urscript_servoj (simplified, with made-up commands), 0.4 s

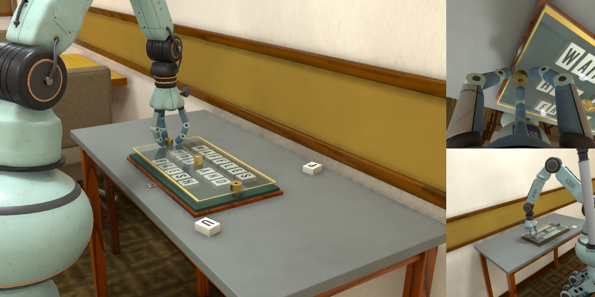R joints -14 26 117 -6 28 127, 394 107 49, 0 0 -100, -31 -95 0, 37, tips 0 -27 147, 23 13 147, -23 13 147. Torso joints 240. Base. Camera -435 -941 498, 66 67 -34, 71 -71 0
servoj([-0.2516, 0.4499, 2.0467, -0.0976, 0.4866, 2.2247])
rq_move(188)
set_thumb([0.000, -0.027, 0.147])
set_index([0.023, 0.013, 0.147])
set_middle([-0.023, 0.013, 0.147])
set_torso([0.240])
set_base([0.000, 0.000, 0.0000])

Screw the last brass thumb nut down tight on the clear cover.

servoj([-0.2503, 0.4473, 2.0515, -0.0934, 0.4801, 1.2452])
set_middle([-0.023, 0.014, 0.146])
set_base([0.000, 0.000, 0.0001])
